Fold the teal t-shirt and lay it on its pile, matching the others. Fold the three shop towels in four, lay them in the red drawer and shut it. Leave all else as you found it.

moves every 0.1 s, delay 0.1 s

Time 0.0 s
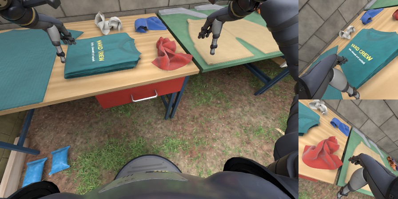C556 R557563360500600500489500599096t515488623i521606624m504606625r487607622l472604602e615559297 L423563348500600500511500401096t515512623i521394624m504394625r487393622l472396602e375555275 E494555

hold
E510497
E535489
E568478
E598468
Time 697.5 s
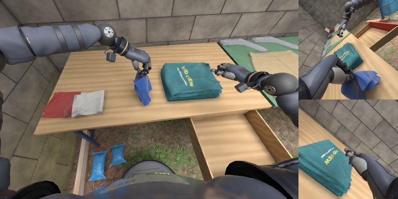C555 R587603348492594533480466592000t564596580i523580605m504584611r487579605l471599605e631585239 L494595352512599501401513491000t514463626i521449626m506449627r488453622l472451610e405537302 E495555

L514499502501499496500
L510499502501500497500
L507499501
L504500501
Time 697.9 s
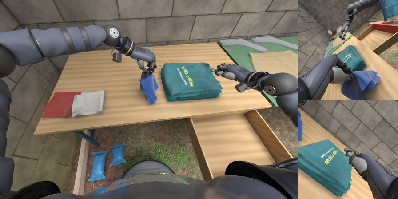C555 R587603348492594533480466592000t564596580i523580605m504584611r487579605l471599605e631585239 L500595354517599502402517491000t514463626i521449626m506449627r488453622l472451610e408539304 E495555

hold
hold
hold
hold
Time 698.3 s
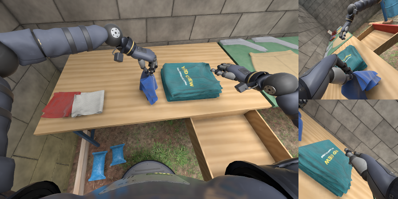C555 R587603348492594533480466592000t564596580i523580605m504584611r487579605l471599605e631585239 L501595354517598502402517491000t514463626i521449626m506449627r488453622l472451610e408540304 E495555

hold
L498503499500500498500
L496507499500500497500
L493512499500500495500e491511497
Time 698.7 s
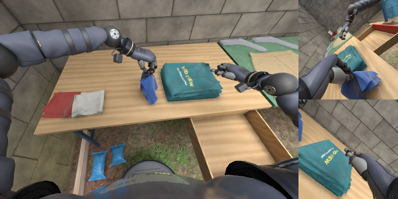C555 R587603348492594533480466592000t564596580i523580605m504584611r487579605l471599605e631585239 L500596354519598502402519491000t514463626i521449626m506449627r488453622l472451610e407540304 E495555

L491515499501500494500e487517495
L490516499501500494500e486522494
L490516499500500494500e487522494
L490515498500500495500e488518493
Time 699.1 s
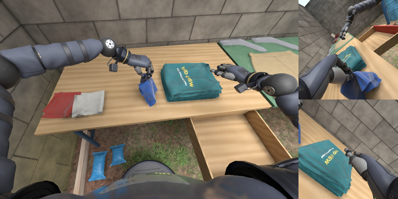C555 R587603348492594533480466592000t564596580i523580605m504584611r487579605l471599605e631585239 L497603353527596503404527491000t514463626i521449626m506449627r488453622l472451610e403548302 E495555

L489514498500500496500e488516492
L489513498500500496500e489515492
L488513499501500497500
L487513499501500497500
